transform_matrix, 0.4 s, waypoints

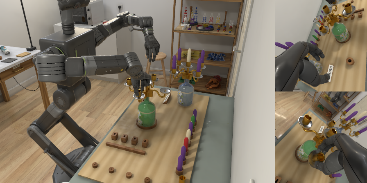R 444 -113 1026, -1 4 -100, 0 100 4, 19, tips 14 29 124, 25 62 126, 7 63 126, -10 41 58, -21 41 52. L 378 257 1056, 0 0 -100, -64 77 0, 45, tips 15 -16 124, 24 -76 125, 6 -77 125, -10 -40 66, -22 -39 59. Base. Camera 805 -1046 1571, -32 82 -48, 93 36 -2
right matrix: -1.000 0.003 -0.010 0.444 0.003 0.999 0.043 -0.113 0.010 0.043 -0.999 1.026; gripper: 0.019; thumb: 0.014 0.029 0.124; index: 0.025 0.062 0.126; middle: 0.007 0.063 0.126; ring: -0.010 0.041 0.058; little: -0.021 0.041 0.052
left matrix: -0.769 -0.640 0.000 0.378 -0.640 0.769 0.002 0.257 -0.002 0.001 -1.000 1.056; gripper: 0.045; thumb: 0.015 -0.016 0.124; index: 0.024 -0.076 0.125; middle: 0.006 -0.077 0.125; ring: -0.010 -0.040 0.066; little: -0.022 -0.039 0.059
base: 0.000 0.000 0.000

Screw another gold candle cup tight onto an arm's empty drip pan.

right matrix: -0.786 0.618 -0.008 0.443 0.617 0.785 0.045 -0.113 0.035 0.031 -0.999 1.027; gripper: 0.004; thumb: 0.017 0.046 0.119; index: 0.022 0.051 0.122; middle: 0.006 0.053 0.121; ring: -0.011 0.042 0.057
left matrix: -0.769 -0.640 0.001 0.378 -0.640 0.769 0.002 0.257 -0.002 0.001 -1.000 1.056; ring: -0.010 -0.040 0.065; little: -0.021 -0.039 0.059
